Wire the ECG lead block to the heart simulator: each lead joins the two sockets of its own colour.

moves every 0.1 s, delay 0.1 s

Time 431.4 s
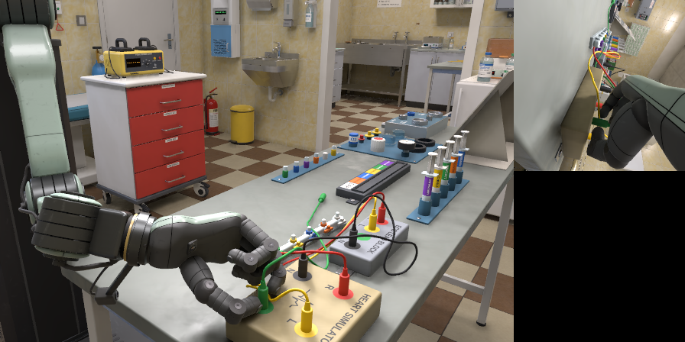C519 R505580358575538446562486577009t522536629i523577631m508552590r487548580e404582435

R496499502
R495499504
R492498506
R485494510502500501500
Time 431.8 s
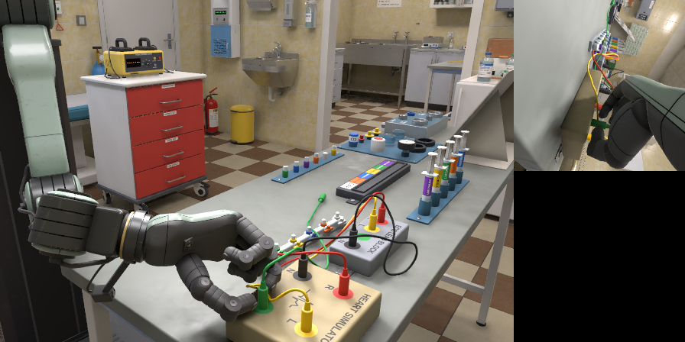C519 R503580360575538446562486577009t522536629i523577631m508552590r487548580e402583437

R478491515504500502500
R476487521509500504500
R478484525515500507500
R484484526519501509500
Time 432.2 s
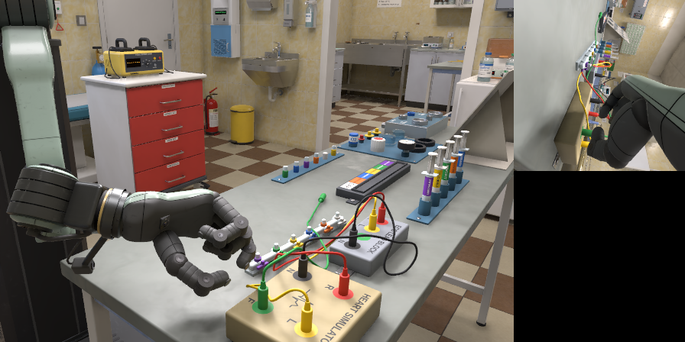C519 R493575369572550452564480574009t522536629i523577631m508552590r487548580e399585441

R490485526521502511500
R496486528521503511500
R500489529520504511500
R503491531519505511500
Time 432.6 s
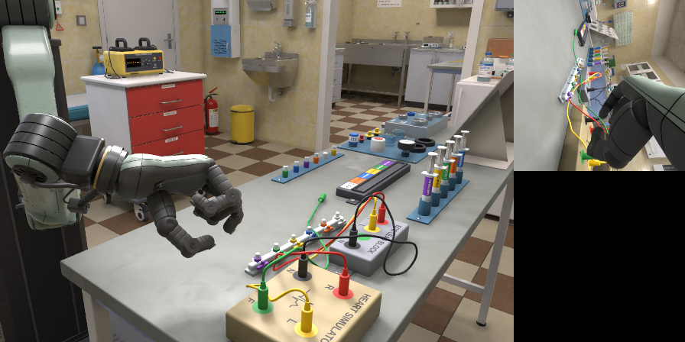C519 R490570382560573467571470563009t522536629i523577631m508552590r487548580e401584439

R506492531519506511500
R509493533518507511500
R511494533517508510500
R513496534516509510500
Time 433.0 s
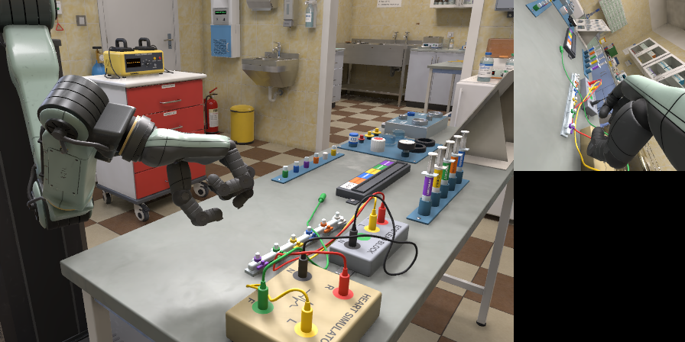C519 R492568397544588484583468546009t522536629i523577631m508552590r487548580e407583440

R515497534515510509500
R517498535515510508500
R519500535514510508500
R520501535513511508500
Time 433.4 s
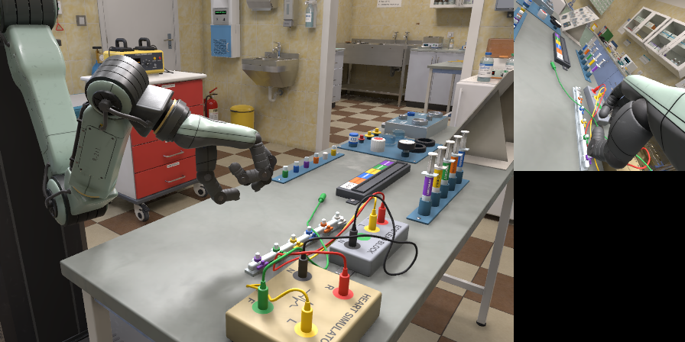C519 R499567413529596498593472525009t522536629i523577631m508552590r487548580e413582444

R522501535513512507500
R523502535512512506500
R523504535512512506500
R524505535511513505500
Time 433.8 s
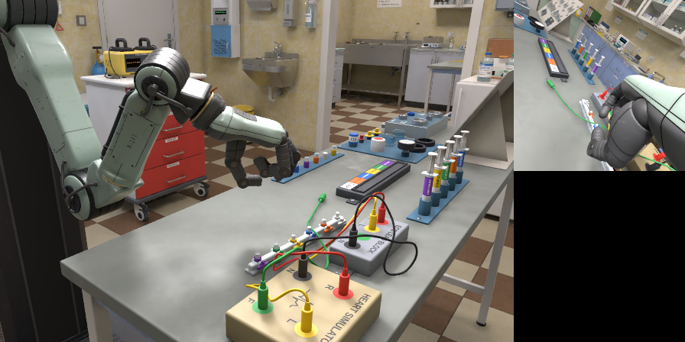C519 R508569429520597512598480502009t522536629i523577631m508552590r487548580e419582450

R525506535510513505500
R526508534510513504500
R527509534510513503500
R527511533510513503500
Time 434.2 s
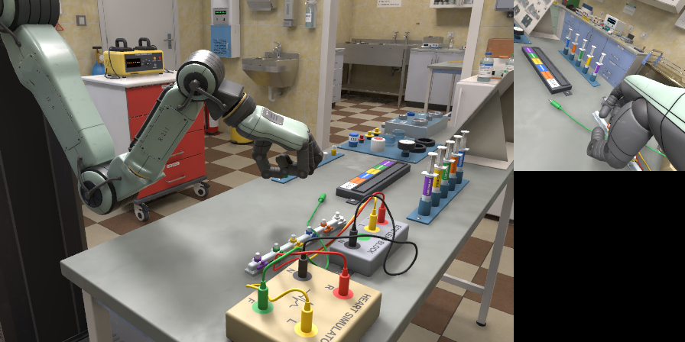C519 R520572445516596524597488480009t522536629i523577631m508552590r487548580e424582457

R527512532509512503500
R525515528508511502500
R522518524506510501500
R517520518504507500500
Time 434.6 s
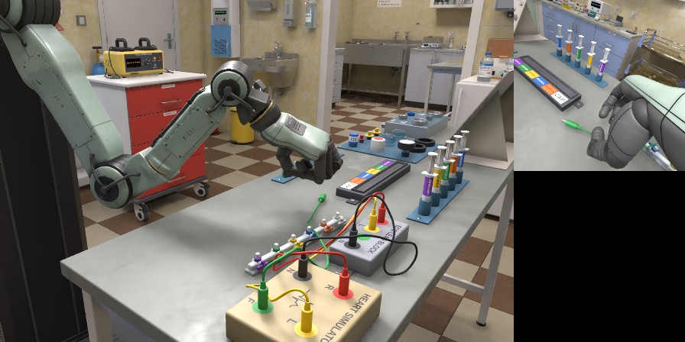C519 R531579458517593532593496463009t522536629i523577631m508552590r487548580e426581464

R511519512503504500500
R506516506
R502513503500501499500
hold
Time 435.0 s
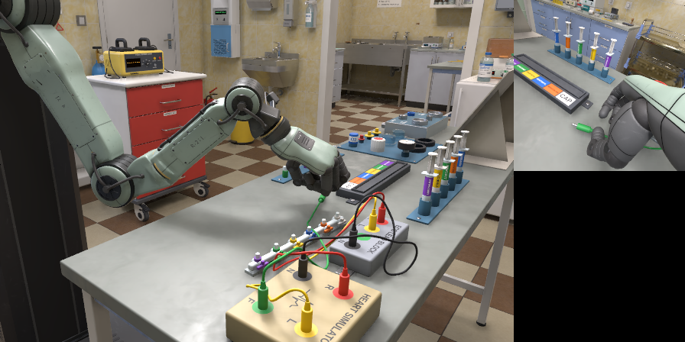C519 R534586462518592534591497459009t522536629i523577631m508552590r487548580e424583466

R500502500
R500500499500500500500
hold
R500500500
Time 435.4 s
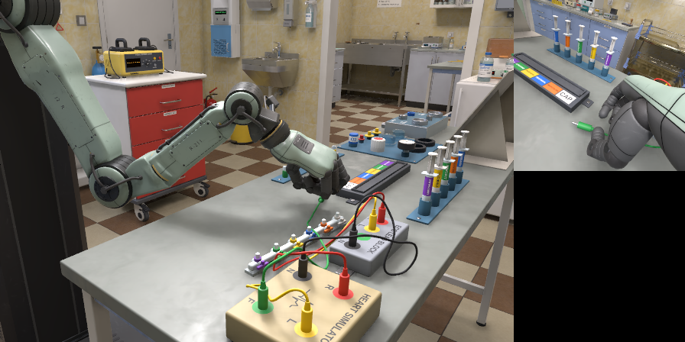C519 R534586462518592534591497459009t522536629i523577631m508552590r487548580e424583466

R502504503501499500500
R503509506501498500500
R504512507501498500500
R504513508501498499500
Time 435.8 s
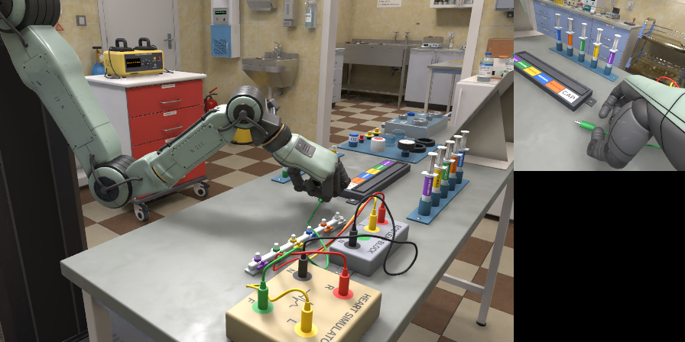C519 R536590464518592536592498461009t522536629i523577631m508552590r487548580e424583467

R503512508
R503510506
R502507504
R501505502
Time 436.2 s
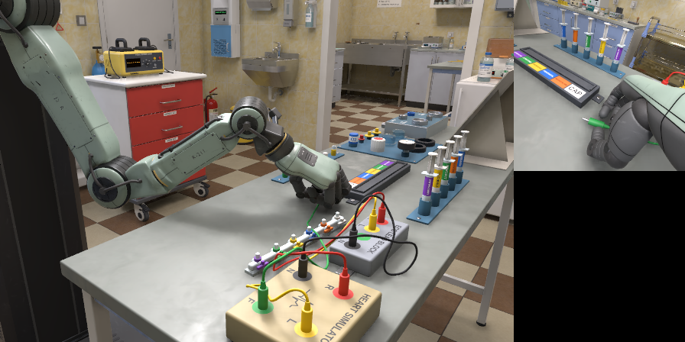C519 R537594467518592536592497462009t522536629i523577631m508552590r487548580e422584468

R501502501
hold
hold
hold
Rt500502500i500497500
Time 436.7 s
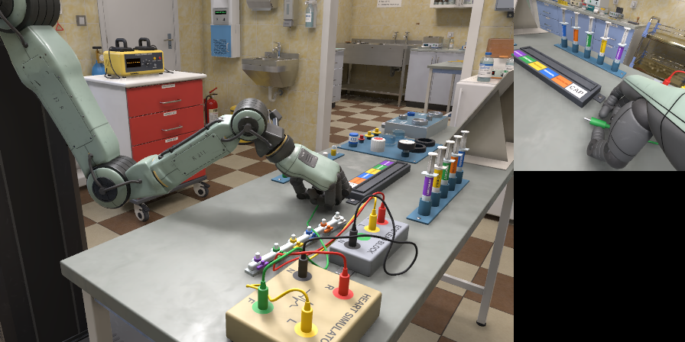C519 R537594467518591536592497462009t522536628i523577631m508552590r487548580e422584468

Rt500504500i501495500
Ri501495500
Ri501495500
Ri500495500
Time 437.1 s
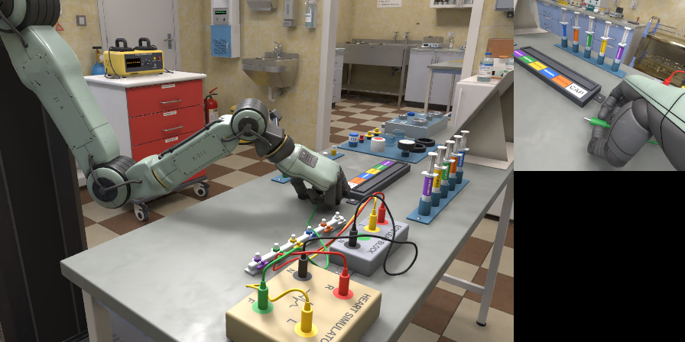C519 R537595467518591536592497462003t523540628i525571631m508552590r487548580e422584468

Rt499501500i500495500
Rt500503501i500499500
Rt500503499i501497498m500500499r500500499
R500502500t501507496i502492495m500500496r500500496
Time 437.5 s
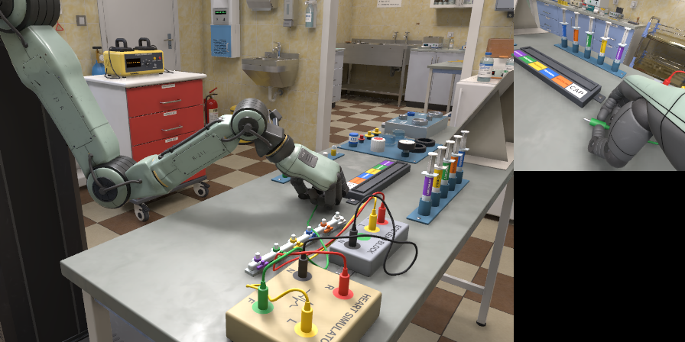C519 R537594467518591536592497462000t523541629i525568631m508552589r487548580e422584468

Rt501511494i502489493
Rt501510495m500500496r500500496
Rt501511496i502489495m500500496r500500497
Rm500500496r500500497
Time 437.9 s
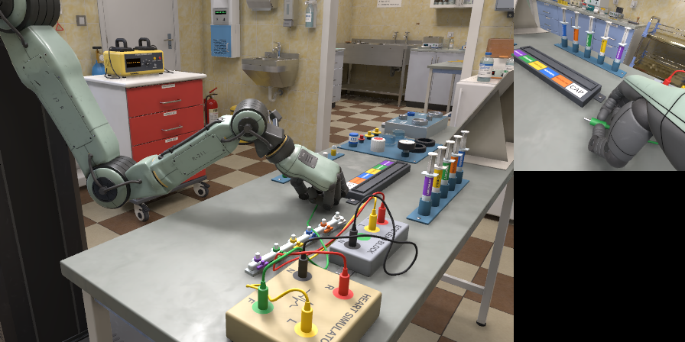C519 R537595467518591536592497462000t523542627i525567630m508552584r487548574e422584468

Rt501511495m500500496r500501497
Rm500500496r500501497
R500498499
R499493499500500501500m500500497r500501497
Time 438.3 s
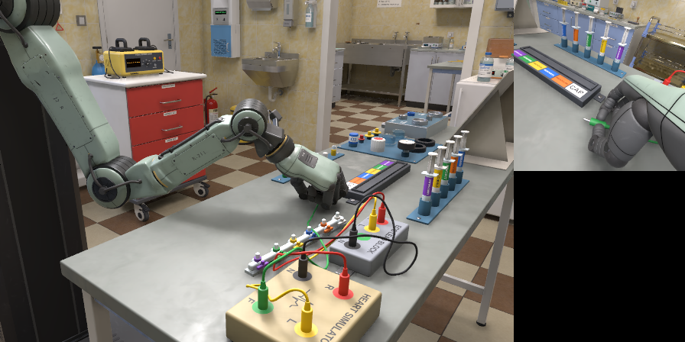C519 R537595467518592536592497462000t523542628i526567630m508553579r487549571e422584468

R500484497498500501500t501509496i501491495m500501497r500501497
R500476495496500501500t500505498i500495497
R499470494494501502500t500504498i500496498m500501498r500502498
R499465492491501504500m500501499
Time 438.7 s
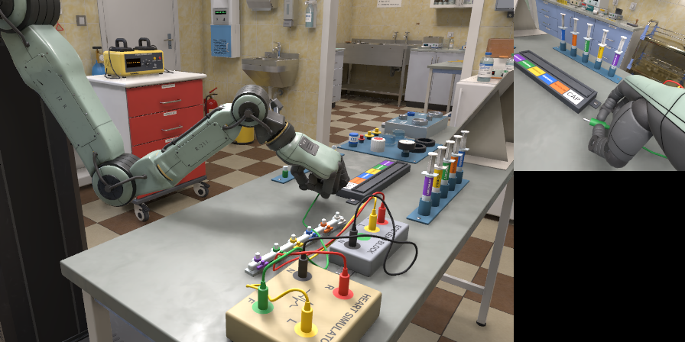C519 R537583464516594529592497461000t523541628i525567630m508554575r486552567e427581468

R499464490489501505500t501506497i501495497
R499466489487502505500t501507497i501493497
R499470488486502506500t501508497i502492496
R500472488486501506500t501509496i502491495
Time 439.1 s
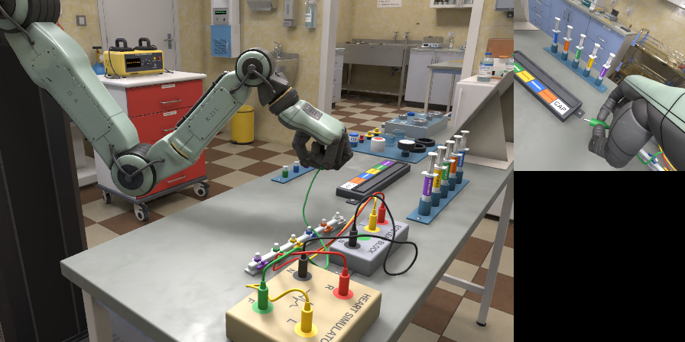C519 R536570459510599513591496459000t523541628i525566631m508554575r486552567e439575468

R501475487485501507500t501511495i502491495
R501479486484502508500i501490494
R501481486483502508500t501510495i501491495
R501484485483501508500t502511495i502490494
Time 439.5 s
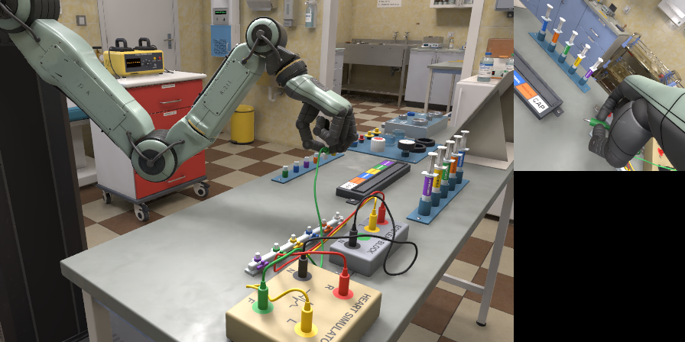C519 R536561452499599489591496458000t522542628i525566630m508554575r486552567e449567471

R502486484483501508500
R503488483483502508500t501509496i501492496
R503491483483501509500t501510495i502491495
R503493482483501509500t501511495i502490495
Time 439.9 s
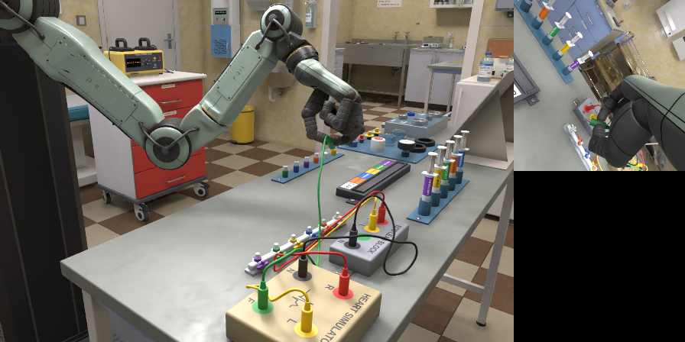C519 R536555443486593465590497457000t523542628i525566631m508554575r486552567e454562474

R504494482483502509500t501512495i502489494
R504495481483502509500
R504497480483502509500
R505499479484502509500
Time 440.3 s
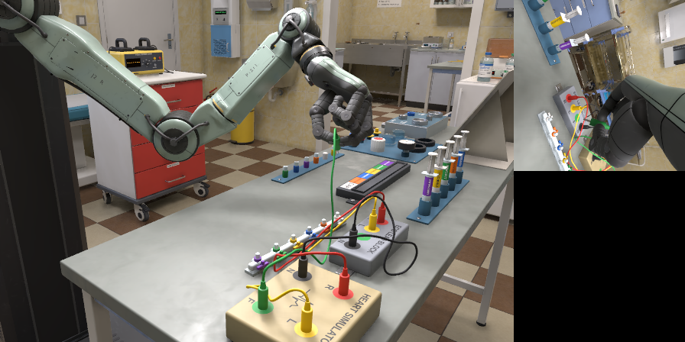C519 R537552434473578443589498455000t522542628i525567631m508554575r486552567e457558476

R506500479484501509500
R506501477484501509500
R507502476485502508500
R508504474485502508500
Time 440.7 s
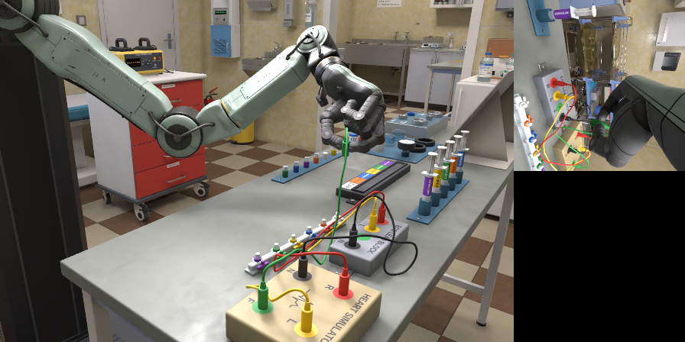C519 R540552423461558428588500452000t522542628i525567631m508554575r486552567e459556476

R508507474486502508500
R508510475489501507500
R508512479492500504500
R507515483496500502500
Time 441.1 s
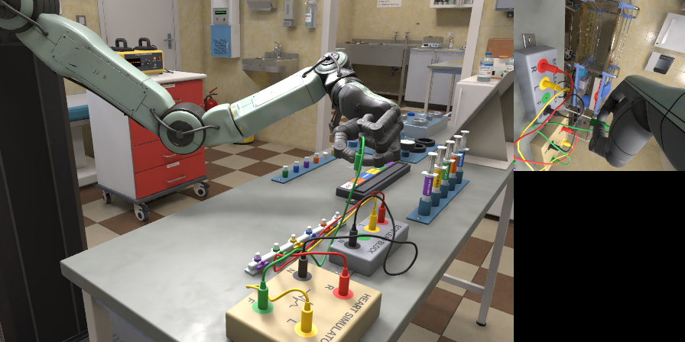C519 R543555412454540421586501450000t522542628i525567631m508554575r486552567e461554474

R505515488
R503511494t502511495i502490495
R502507498t502510495i502491495
Rt501506497i501494497
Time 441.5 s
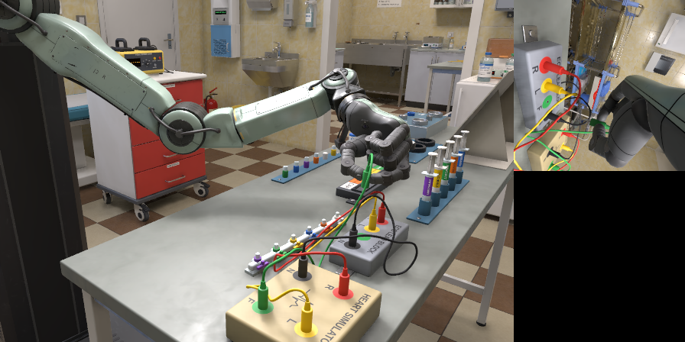C519 R545560409453539421586501450000t523542628i525567631m508554575r486552567e461554472

Rt501505498
hold
hold
R502505501499500498500
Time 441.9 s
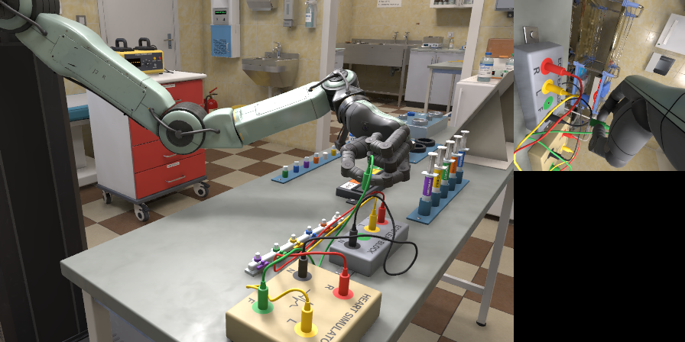C519 R545560409454539421587501450000t523542629i525567631m508554575r486552567e461554472

R504510502498500497500
R503514502497500497500
R501515502498500497500
R500517501
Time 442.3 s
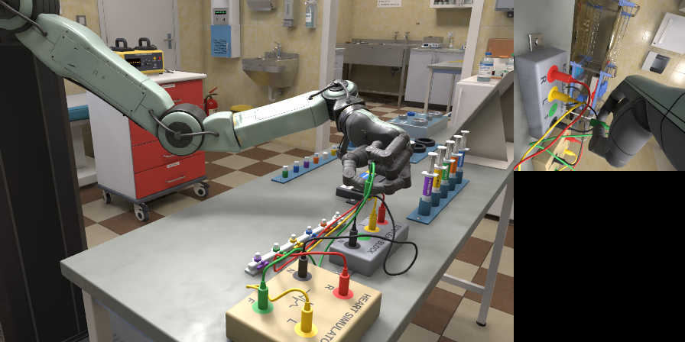C519 R546566410455539420586495450000t523542629i525567631m508554575r486552567e460555473

R500516500
R499517499
R498516498
R498513498
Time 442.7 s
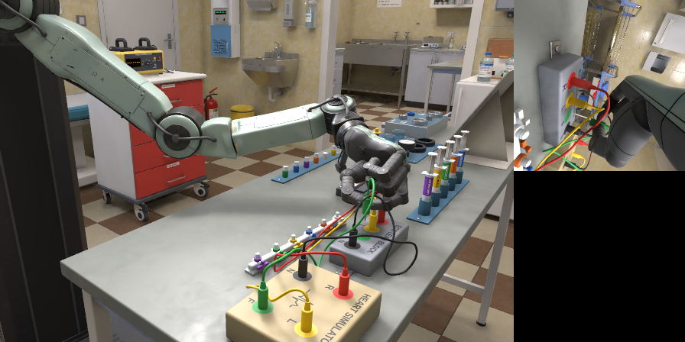C519 R546573409455539419586495450000t523542629i525567631m508554575r486552567e459557473

R498510498
R499507498
R499504499
hold
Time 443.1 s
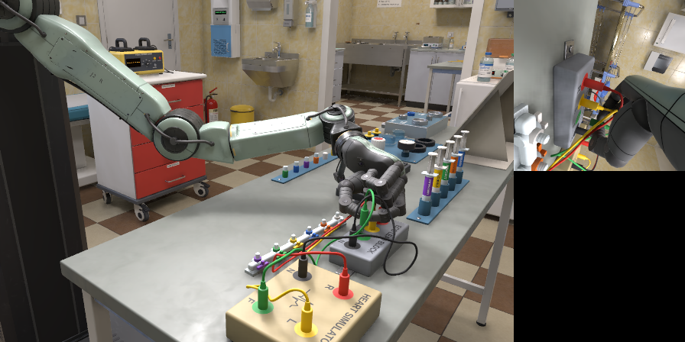C519 R545576409455539419586495450000t523542629i525567631m508554575r486552567e458558472

R500500500
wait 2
R500502500
R500504500501500499500
R500504500
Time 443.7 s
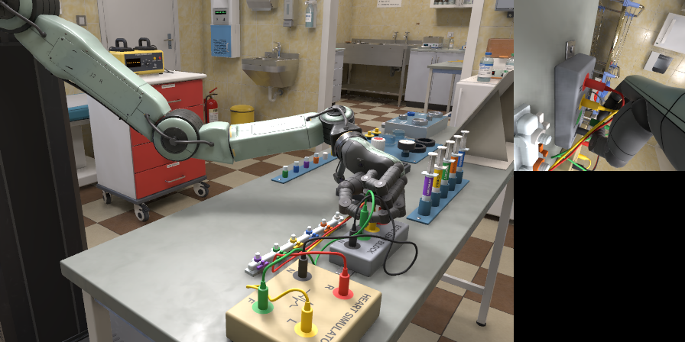C519 R545577409456539420586495450000t523542629i525567631m508554575r486552567e458558472

R500503500
R500504500
R500505500
hold
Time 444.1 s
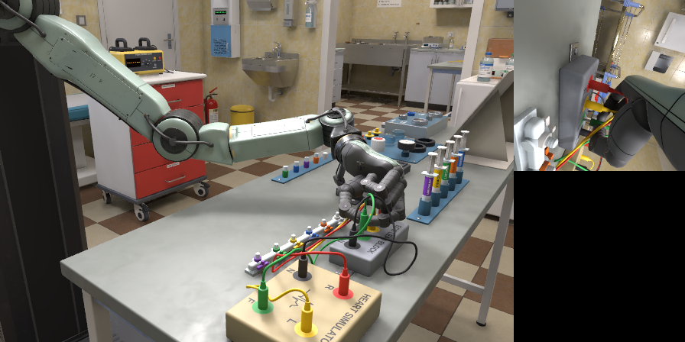C519 R545579409456540420586495450000t523542629i525567631m508554575r486552567e458558472

hold
Rt500507497i501493496
Rt500506498i501494497
Rt501508497i502492496m500500501r500500501
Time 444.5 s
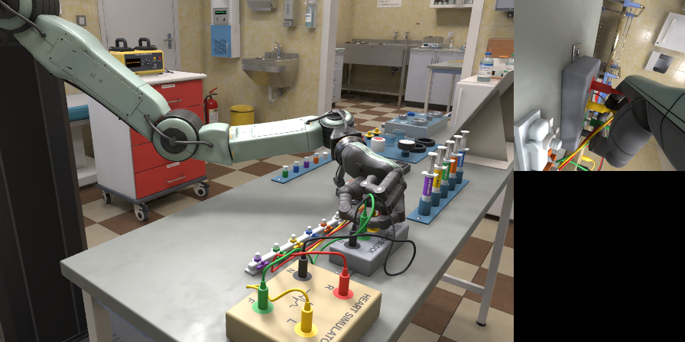C519 R546579409456540420586494450000t522542629i525567631m508554575r486552567e458558472

R500502500t501511495i502489494
R500503500t501512494i502488493
R499504499t502514493i503486492
R499505499t502515492i503485491
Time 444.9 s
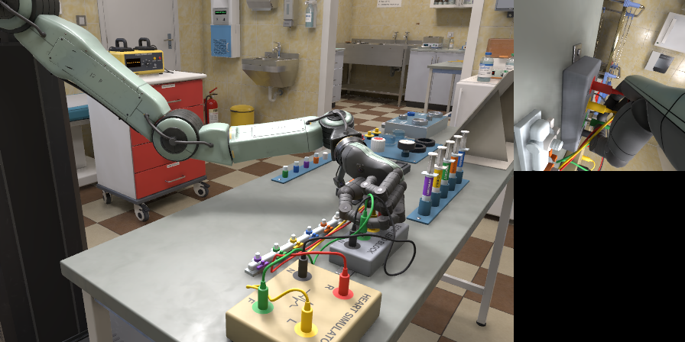C519 R546579409456540420586494450000t521542628i525567631m508554576r486552568e458558472

R499506500
R500506500t503515493
R499507499
hold
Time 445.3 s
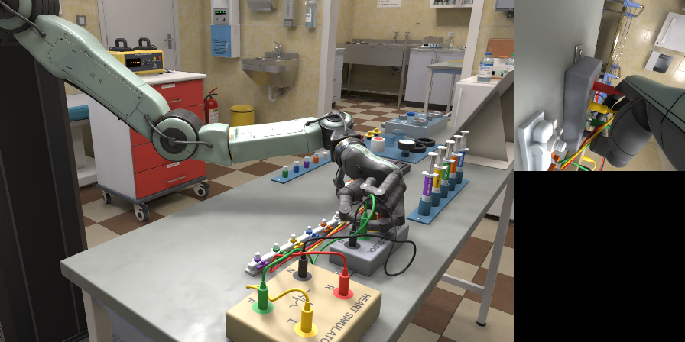C519 R546581409456541420586494450000t521543628i526567631m508554576r486552568e458558472

R499505500
hold
hold
Rt503516492i502483490
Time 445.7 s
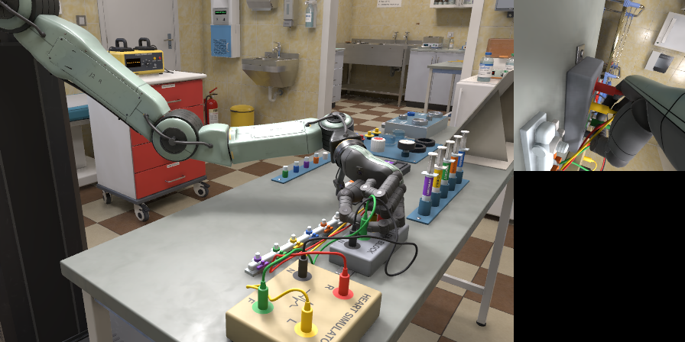C519 R546581409456541420586494450000t521543628i526567631m508554576r486552568e458558472

R499506500
R498506500
hold
R499506499
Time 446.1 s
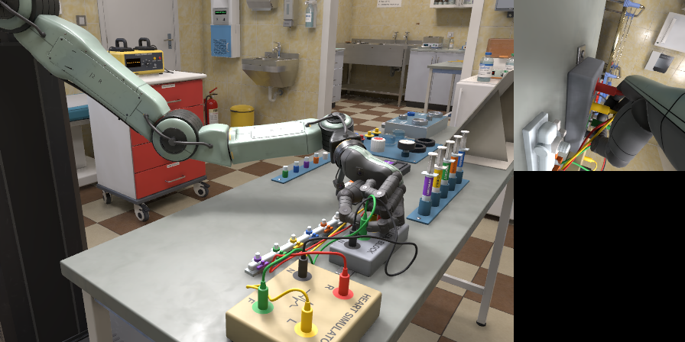C519 R545581409456541420586494450000t520543628i524567631m508554576r486552568e458558472

hold
hold
R499504499
R499503500t504511495i503489493m500499503r500498502
R499502500t503503498i501499497m500500507r500497508
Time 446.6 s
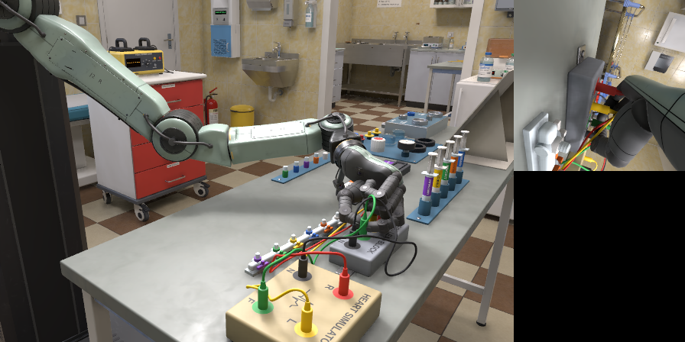C519 R546581409456541420586494450000t520543628i525567631m508554576r486552568e458558472

R499501500t502497500i499506499m500497510r500499508
R499500499500502498500t501495501i498507500m500499510r500499507
R498499498500503494500t501495501i498506500m500500508r500499505
R497498497500504493500i499502500m500501503
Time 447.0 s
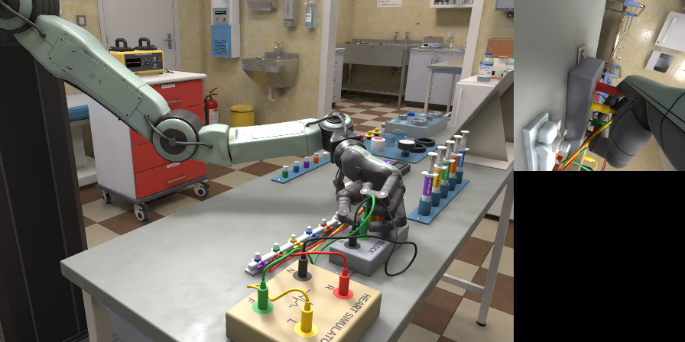C519 R545581409456542421585492448004t522539629i524573631m508552588r487549577e457558472

R496498497500504494500t500499500
R498498498500502496500t500501500
hold
hold
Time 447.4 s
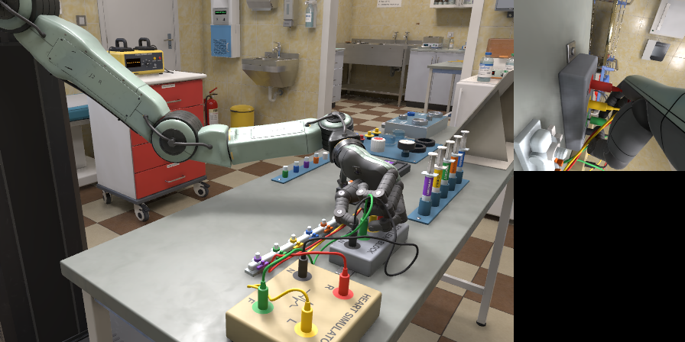C519 R544580408456546423582486445006t523538629i524575630m508552590r487549579e457558472

Rt500503500i501497500
Rt500504500i501495500
Ri500495500
Rt500503500i500498500
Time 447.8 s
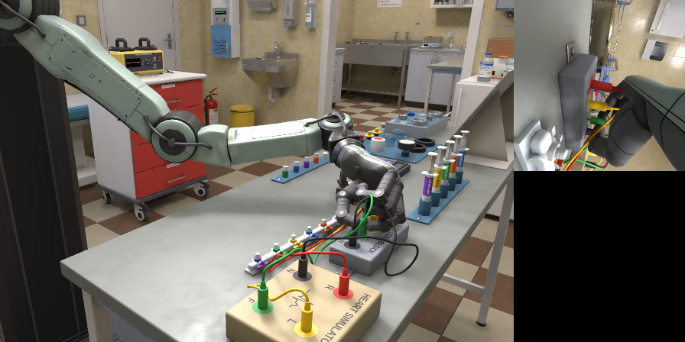C519 R544580408456545423582486445001t523542629i524571631m508552590r487549579e457558472

Rt500504498i501495498m500500499
Rt502514492i503485492m500500496r500500497
Rt503523486i505477485r500500496
Rt503525484i505476483m500500496
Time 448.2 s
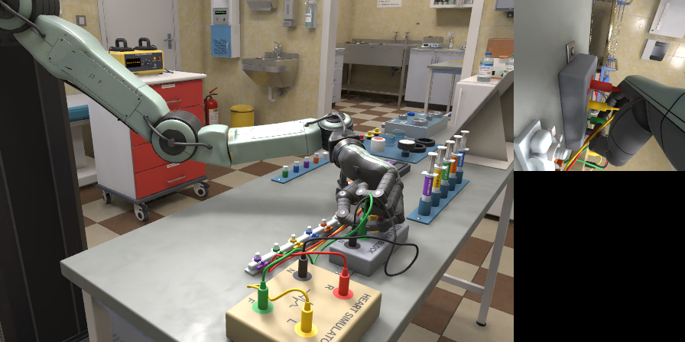C519 R544580408456545423582486445000t523544628i525569630m508553586r487549577e457558472

Ri505476484m500500496r500500497
Rm500500496r500500497
Rt504524486m500500496r500500497
Rm500500496r500501497
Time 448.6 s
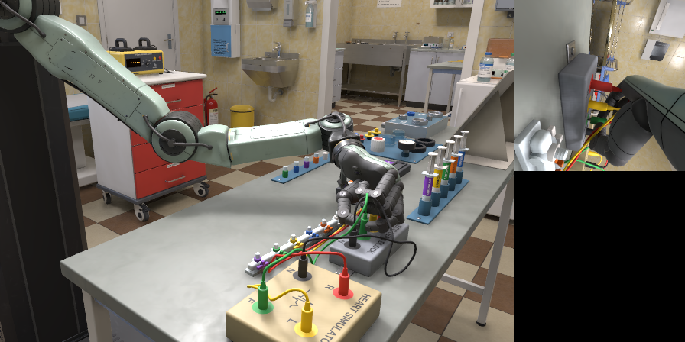C519 R544581408456545423582486445000t522544627i525569630m508553581r487549573e457558472

hold
Rm500500497r500501497
hold
R500501500m500501498r500501497
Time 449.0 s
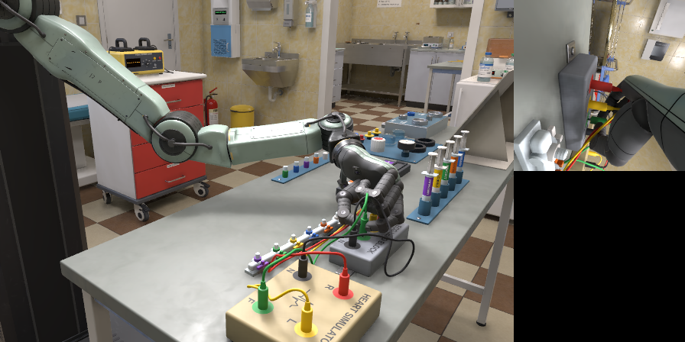C519 R544581408456545423582486445000t522544627i525569630m508553577r487550570e457558472

R499503500
R499506500
R499508500
R498510501
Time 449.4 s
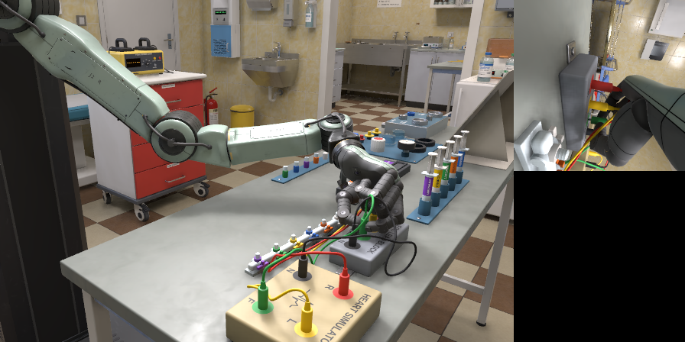C519 R544581408456546423582485445000t522545627i525569630m508554576r486551568e457558472

R498512501
R498513500
R499512500
R499512501
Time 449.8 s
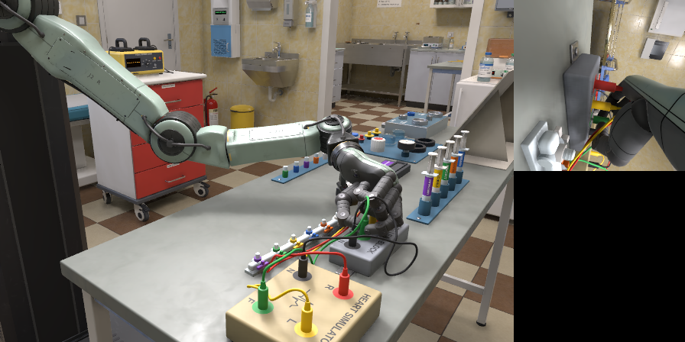C519 R544582408457547423582484445000t520546625i525570631m508554576r486551568e457559472

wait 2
R498513500
hold
R498514500
R498515500
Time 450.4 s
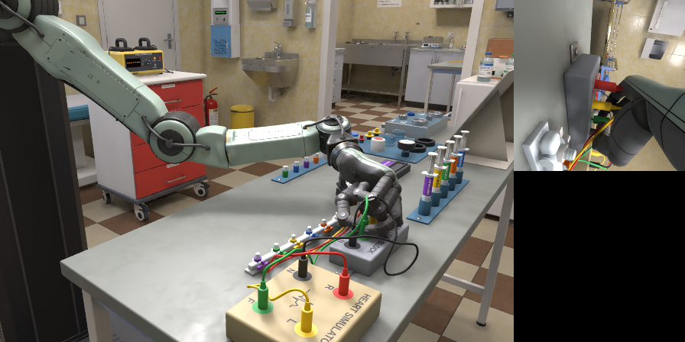C519 R544582408457547423582484445000t519547625i525570631m508554576r486551568e457559472

R498516501
R498517501
R498517500
R499515500
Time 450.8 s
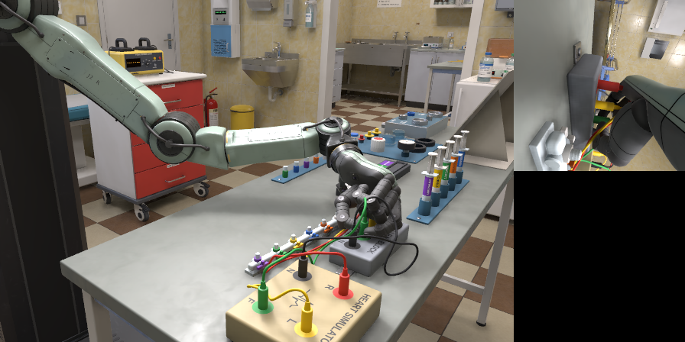C519 R544583408457548423582484445000t519547625i525570631m508554576r486551568e456559472

hold
hold
R499515501
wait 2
R499511501
R500506501
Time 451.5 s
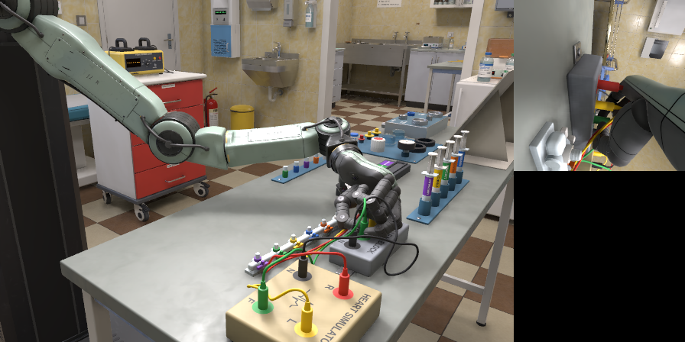C519 R544583408458548423582483445000t519547625i525570631m508554576r486551568e456559472

R500503500
R501500500
R501498501
R502497501
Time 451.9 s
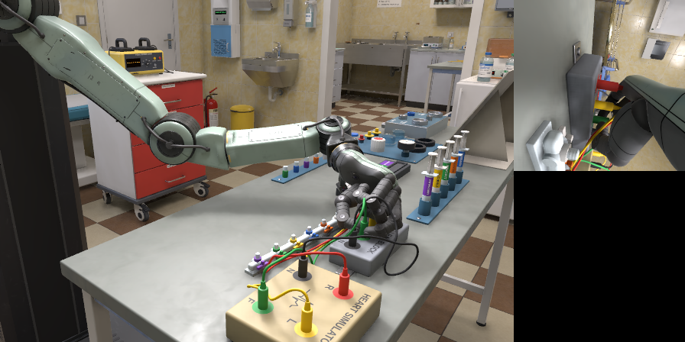C519 R544583408457547423582485445000t520546625i525569631m508554576r486551568e456559472

hold
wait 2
R501497501
R501496501
hold
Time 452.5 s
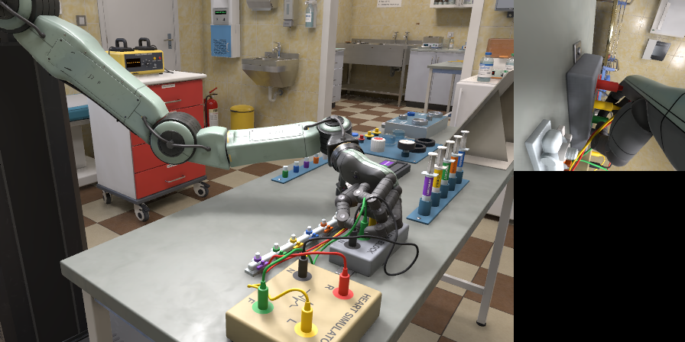C519 R544583408456546423582486445000t521546626i525569631m508554576r486551568e456559472

hold
hold
R501499501t504520490i504477484r500501501
R501501501t503509496i502488491m500499505r500499505
Rt501496502i499502498m500500507r500498510
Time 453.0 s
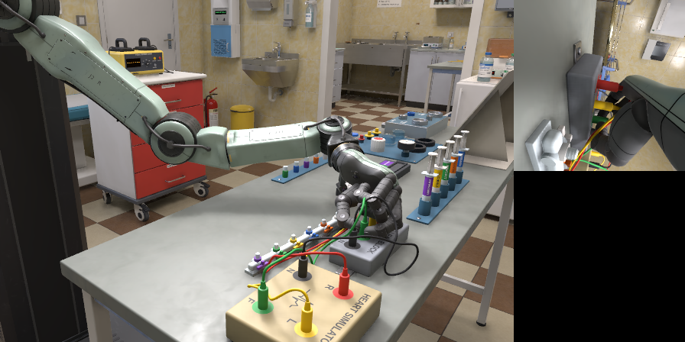C519 R544583408456546423582485445000t521546626i525570631m508553578r487551569e457559472

R501501501t501491503i498507499m500498510r500499508
R502501502t501490503i499507500m500500509r500499506
R501501502i499505500r500499503
Rt501498500i500501500
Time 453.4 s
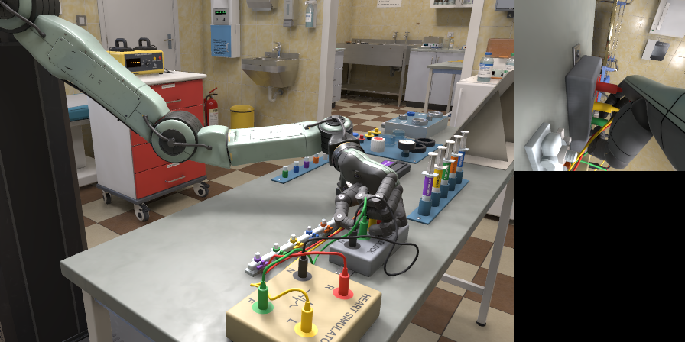C519 R545583408456546423582486445010t522536629i523577631m508552589r487548579e457558472

Rt500501500
Ri500499500
hold
Rm499500500
R500499501
R501497502
